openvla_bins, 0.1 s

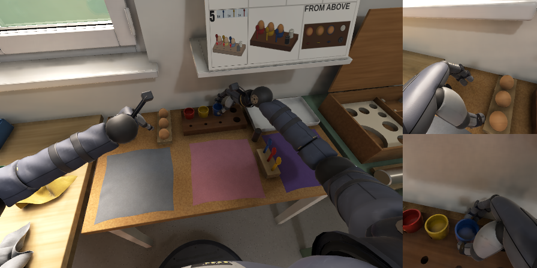R 76 -118 786, -56 50 66, -8 -82 56, 40, tips 15 18 124, 24 73 125, 6 73 125, -10 43 56, -22 42 51. L -213 -45 653, 27 19 94, 76 56 -33, 64, tips 15 -7 124, 24 -86 125, 6 -86 125, -9 -40 66, -21 -39 60. Base. Head -10 52. Camera 610, 0 -62 -79

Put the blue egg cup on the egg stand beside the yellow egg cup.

128 129 129 128 128 128 67 128 128 128 128 128 128 128 128 128 128 128 128 128 128 128 128 128 128 128 128 128 171 128 128 128 128 128 128 128 128 128 128 128 128 128 128 128 128 128 128 128 128
